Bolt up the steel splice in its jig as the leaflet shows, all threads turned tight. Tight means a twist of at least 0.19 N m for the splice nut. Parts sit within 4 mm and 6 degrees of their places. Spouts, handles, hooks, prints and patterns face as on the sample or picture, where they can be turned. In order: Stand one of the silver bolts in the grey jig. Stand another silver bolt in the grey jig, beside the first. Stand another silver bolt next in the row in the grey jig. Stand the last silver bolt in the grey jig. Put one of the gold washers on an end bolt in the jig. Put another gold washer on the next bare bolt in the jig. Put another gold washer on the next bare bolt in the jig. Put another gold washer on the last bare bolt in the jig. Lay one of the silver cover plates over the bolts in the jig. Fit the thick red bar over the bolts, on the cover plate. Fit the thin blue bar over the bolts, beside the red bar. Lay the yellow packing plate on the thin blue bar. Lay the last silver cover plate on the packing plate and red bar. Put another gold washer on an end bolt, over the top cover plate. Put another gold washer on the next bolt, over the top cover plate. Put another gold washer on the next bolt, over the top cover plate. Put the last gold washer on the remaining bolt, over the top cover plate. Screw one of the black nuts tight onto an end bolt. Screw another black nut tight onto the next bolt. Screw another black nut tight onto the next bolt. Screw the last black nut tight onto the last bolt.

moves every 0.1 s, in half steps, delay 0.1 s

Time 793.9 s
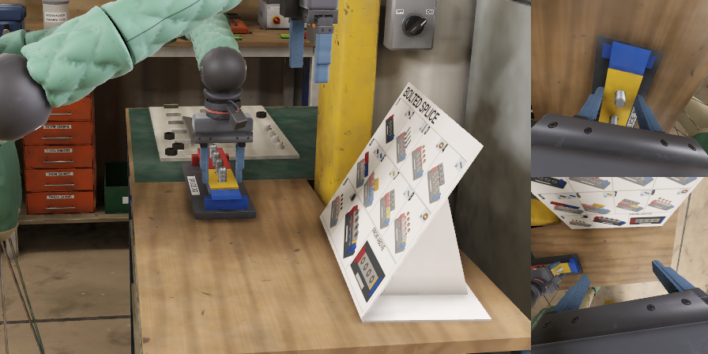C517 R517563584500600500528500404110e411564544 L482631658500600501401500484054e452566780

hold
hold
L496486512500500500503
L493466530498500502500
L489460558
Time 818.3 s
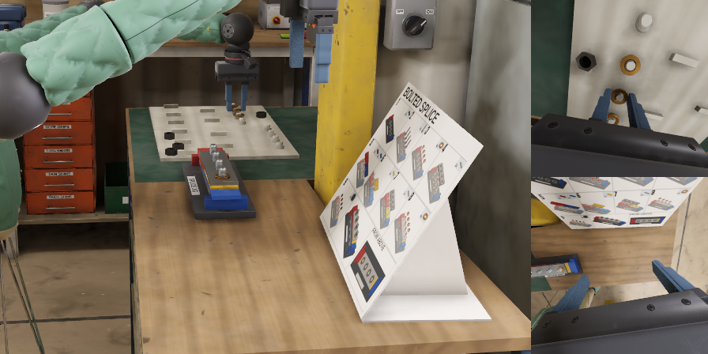C517 R517563585500600500528500404110e411564544 L483638837500600500403500476028e374587901

L498498500500500500490
L498498500
hold
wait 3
L498472496
L498446486e516476490
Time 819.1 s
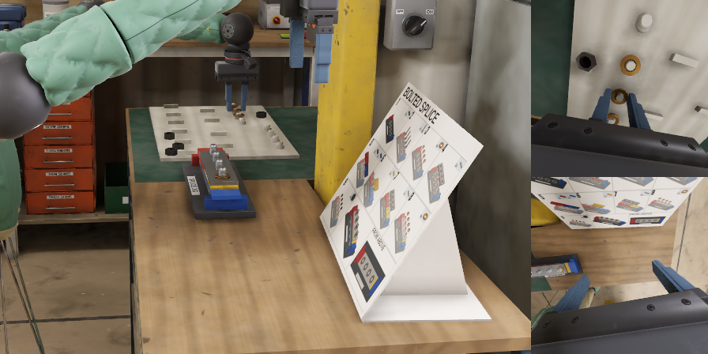C517 R517563584500600500528500404110e411564544 L483638837500600500403500476028e374587901

L495440454500496500500e530466481
L495456418500492500500
L496474396500490500500
L496486392500488500500
L496492392500488500500
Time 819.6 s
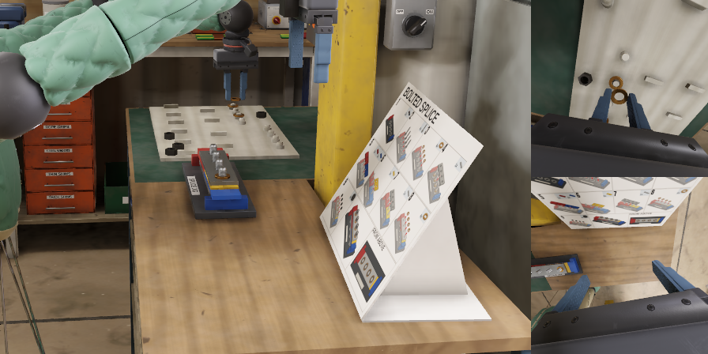C517 R517563584500600500528500404110e411564544 L483628821500600500404501472028e381580897

L494490390500488500500e571480455
L494488390498490500500e569474451
L494488388498490500500
L496490390498488500500
L496490392500488500500
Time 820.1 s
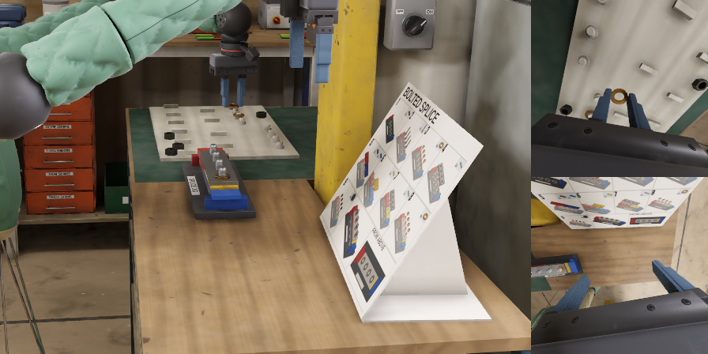C517 R517563584500600500528500404110e411564544 L482626792500600500408500462028e397574886

L494490390500490500500e573480435
L494488392498490500500e569478433
L494488390498488498500
L496490392500488498500
L496490392500490500500
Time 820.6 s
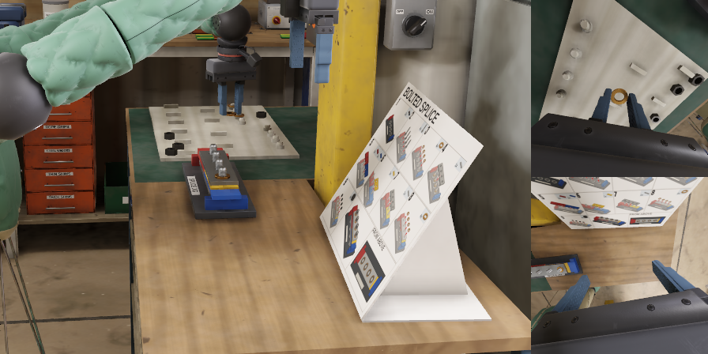C517 R517563584500600500528500404110e411564544 L482623763500600500412500452028e414568870

L496488392498490500500e565484415
L494488390498488500500e560482413
L494488388500488500500e560484407
L494490388500488500500e556484405
L494490388498490498500
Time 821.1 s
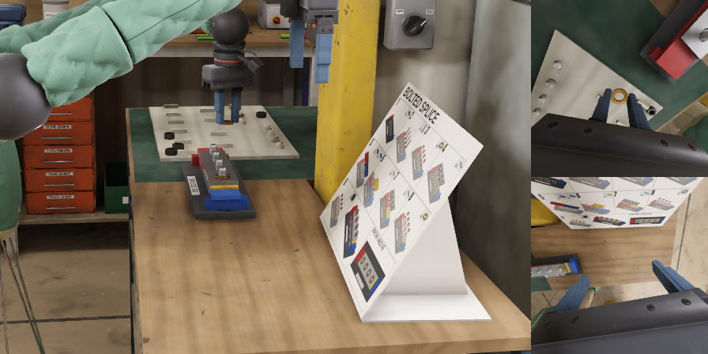C517 R517563584500600500528500404110e411564544 L481621733500600500418500443028e430562849

L496488392498490498500
L496488392500488500500
L494488392500488500500
L494490390500490498500
L494488388498490498500
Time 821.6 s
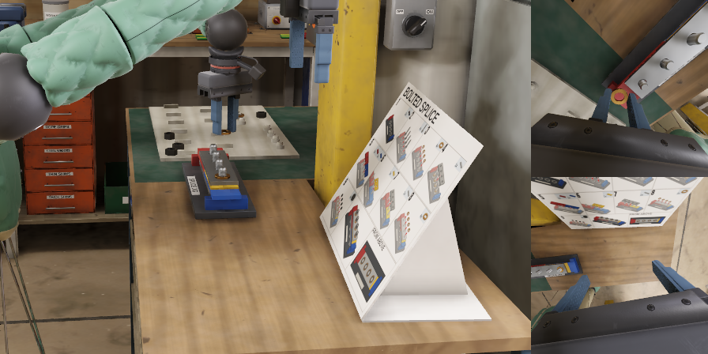C517 R517563584500600500528500404110e411564544 L481619704500600501424500435028e441558824

L494488392498488500500e528492391
L494490394498488500500
L496494402500490498500
L497506428500494498500
L497512458498496500500
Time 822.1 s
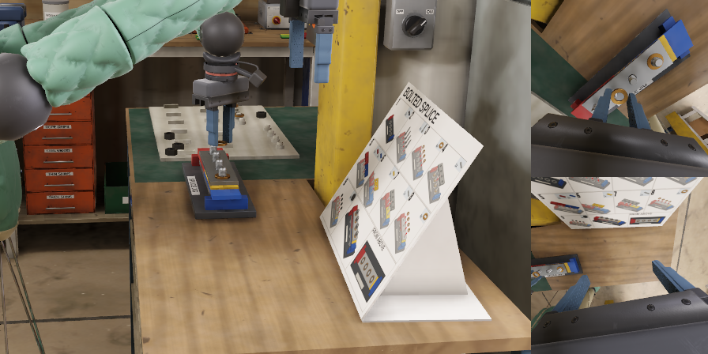C517 R517563584500600500528500404110e411564544 L480617675500600500431500428028e447554797

L498510484498498500500
L498502498
hold
hold
L498508500
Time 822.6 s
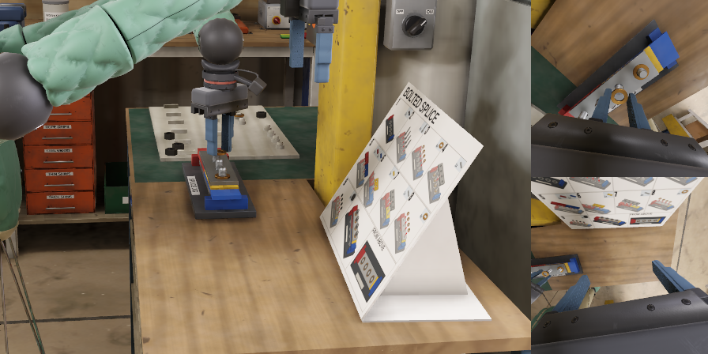C517 R517563585500600500528500404110e411563544 L480620669500600500432500427028e448555792

L498520502
L498526502
L498526502
L496524502
L496520502
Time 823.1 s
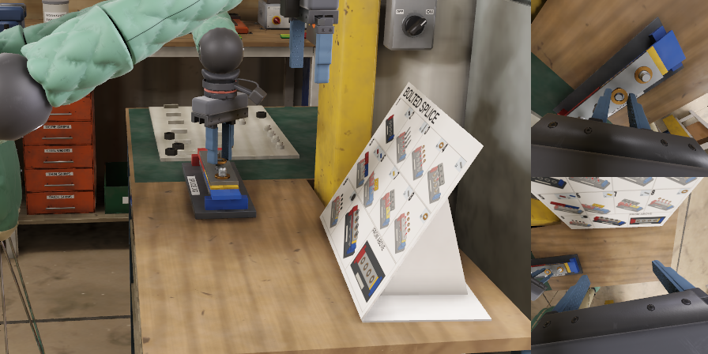C517 R517563585500600500528500404110e411563544 L480625669500600500432500427028e449558792

hold
L498500500
hold
hold
L496498502500500500515
hold
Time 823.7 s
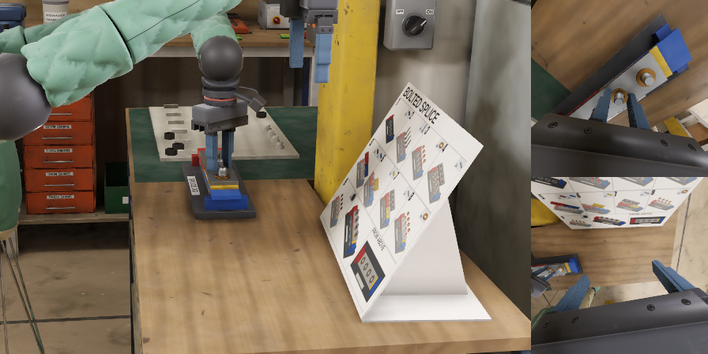C517 R517563584500600500528500404110e411564544 L480628669500600500432500427028e449559792

hold
hold
L498492502
L498470502
L498446508500498500500
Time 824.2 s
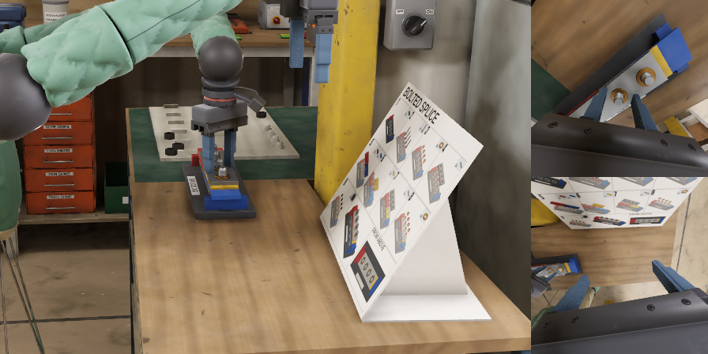C517 R517563584500600500528500404110e411563544 L480628669500600500432500427043e449559792

L499440538500492500500
L499450574500486500500
L502474600500482500500
L502492610500478500500
L502502614500478500500e476500588
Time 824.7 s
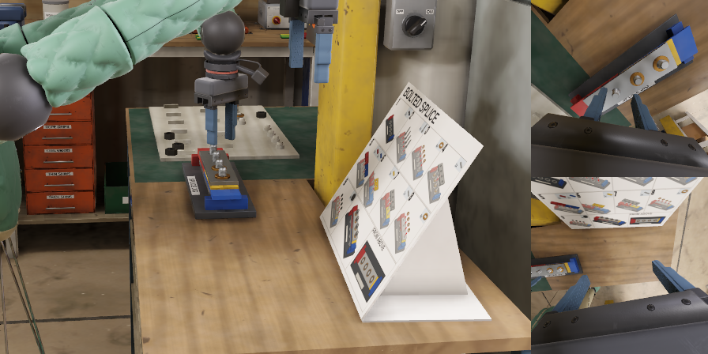C517 R517563585500600500528500404110e411563544 L480617682500600500439500421043e445554804

L502502612500478500500
L502502612500478500500
L502502614500478500500
L500502614500478500500
L502502614500478500500
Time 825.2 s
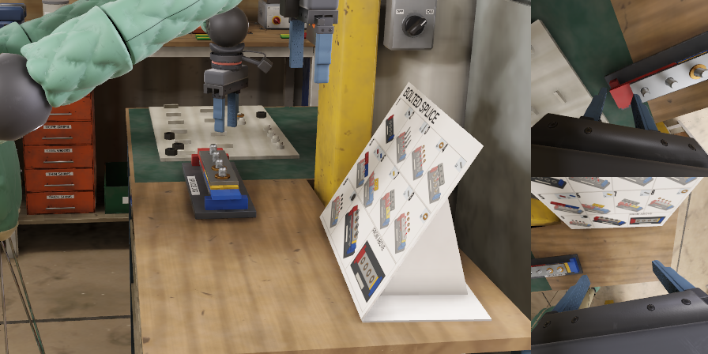C517 R517563584500600500528500404110e411564544 L482618712500600500456500410043e436553830

L502502612502478500500e459508575
L502502612502478500500e457506571
L502500610500478500500e455510571
L502502610500478500500
L502502612500480500500
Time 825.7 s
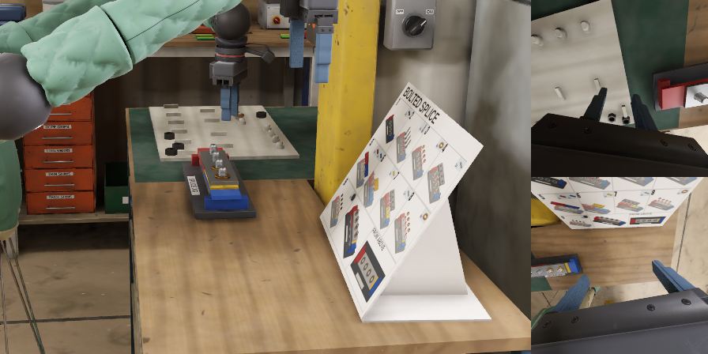C517 R517563584500600500528500404110e411564544 L483619742500600500475500403043e422554853

L502502614500480500500
L500502614502478500500
L500502614502478500500e449514555
L502500612500478500500e447514553
L502500610500478500500e451518549
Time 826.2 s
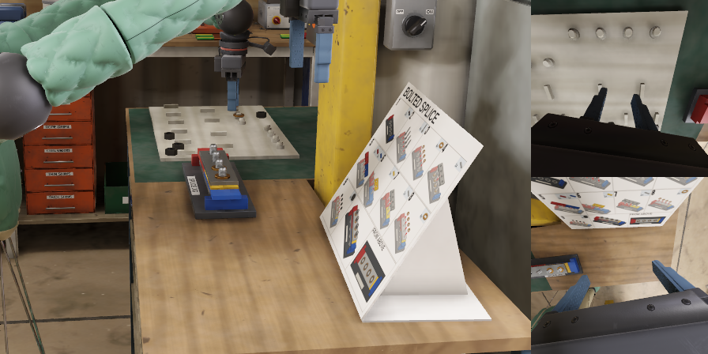C517 R517563585500600500528500404110e411564544 L484621771500600500495500400043e407558872

L502502610500478500500e453522547
L502502614500478500500e451518543
L502504614500478500500
L502502612502478500500
L502504610502478500500
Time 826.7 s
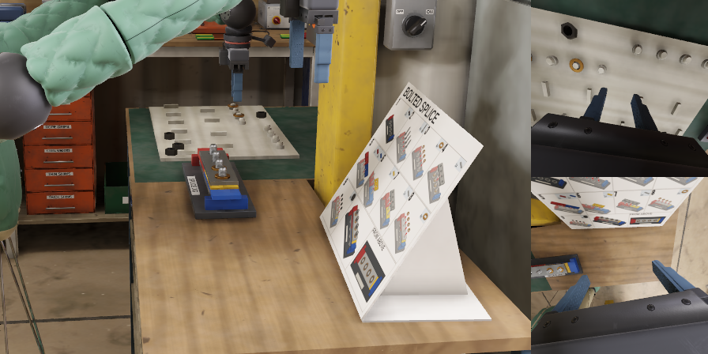C517 R517563585500600500528500404110e411564544 L485622801500600499515499401043e390563886

L502506600500480500500
L499514576500486500500e476516518
L499518544500492500500
L498510518
hold
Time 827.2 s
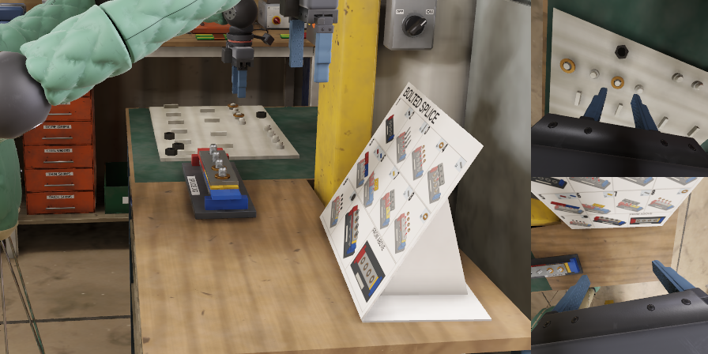C517 R517563585500600500528500404110e411564544 L485625823500600500529500404043e380567894

hold
hold
L498518502
L498536502
L498550502
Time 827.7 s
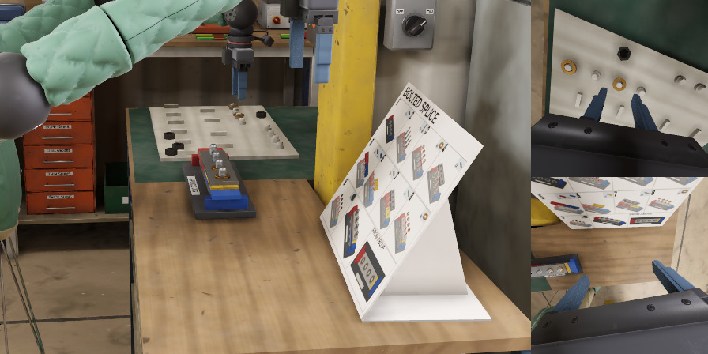C517 R517563584500600500528500404110e411564544 L485627823500600500530500405043e380568894

L498550502
L498538502
L498522500
hold
hold
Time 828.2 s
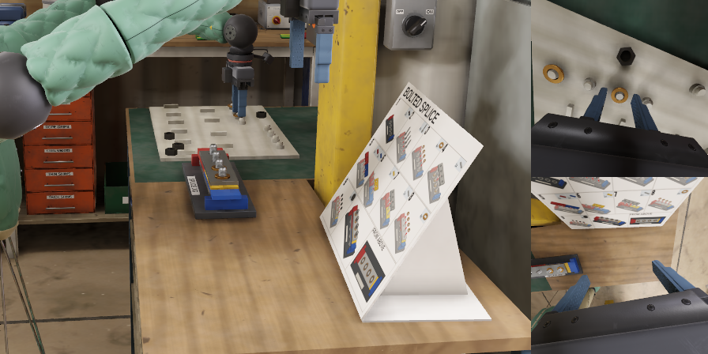C517 R517563585500600500528500404110e411564544 L486638824500600500530500405043e381573895

hold
L498498502500500500460
L498498502500500500460
L498498502500500500460
hold
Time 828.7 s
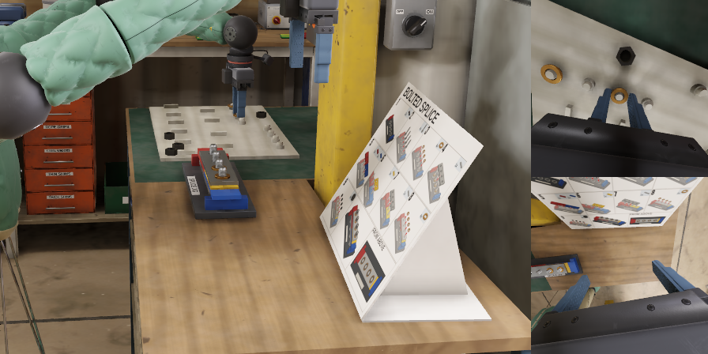C517 R517563585500600500528500404110e411564544 L486638824500600500530500404029e381573895

hold
hold
L496472496e508486492
L496448486500502500500e512474486
L495442454500510498500
L493456422500518500500
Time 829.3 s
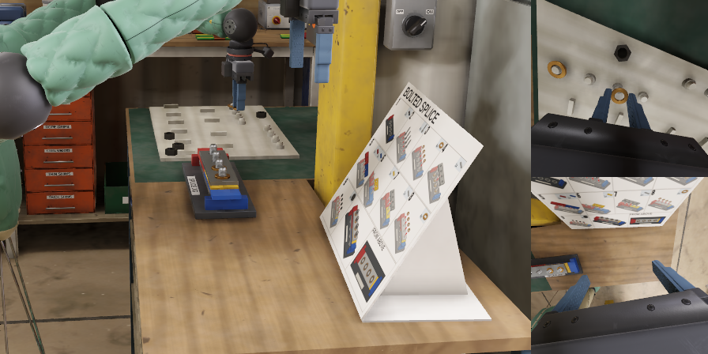C517 R517563585500600500528500404110e411564544 L485632821500600500528500404028e381570894

L492474402500520500500
L492484396500522500500e563480457
L492488392500522500500e565480453
L490488390500522500500e567482449
L490490392500522500500e567488447
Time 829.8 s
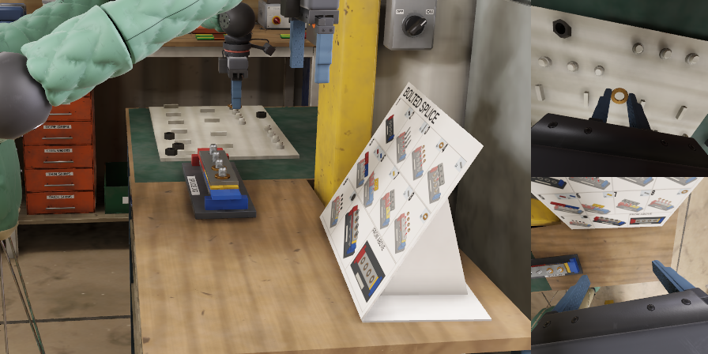C517 R517563584500600500528500404110e411564544 L484626795500600501510501400028e393564885

L490488390498522500500e569486443
L492488392498522500500
L492488392498522500500
L490488394500522500500
L490488392500522500500e567488427
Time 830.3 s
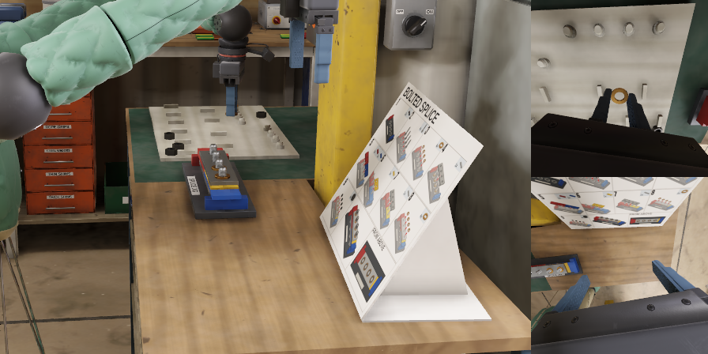C517 R517563584500600500528500404110e411564544 L482624765500600500489500401028e409560871

L490488394500522500500e563488425
L492486392498522500500e563492421
L492488392498522500500e561496421
L490488392500524500500e561496415
L490488392500524498500e558498411
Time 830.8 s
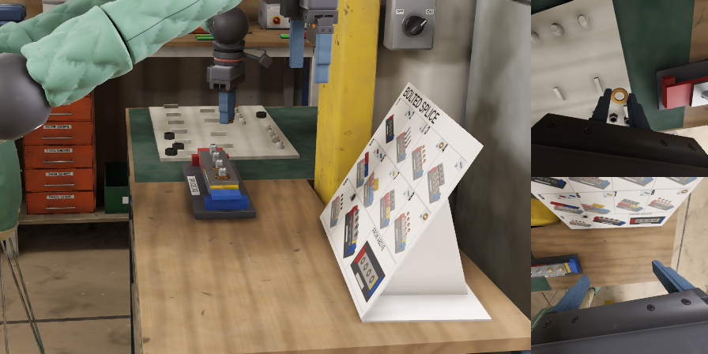C517 R517563584500600500528500404110e411564544 L481622737500600500469500405028e424555852

L492488392500522500500e556500407
L490488394498522500500e552502407
L490488392498522500500
L490488394498522498500
L492488394500522500500
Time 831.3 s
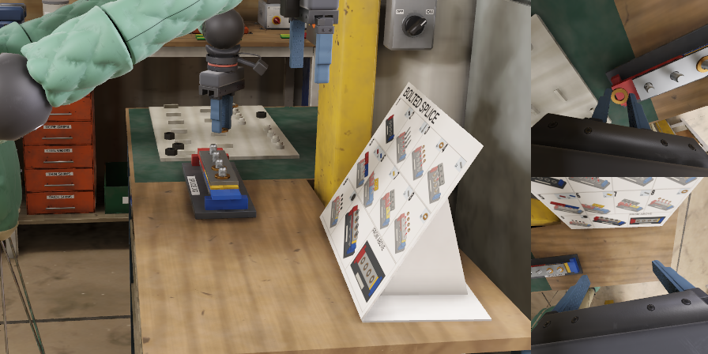C517 R517563584500600500528500404110e411564544 L479619708500600501450500413028e436553829

L492488394500522500500
L492494406500518500500
L493504432498514498500
L493510458498510498500
L496508486
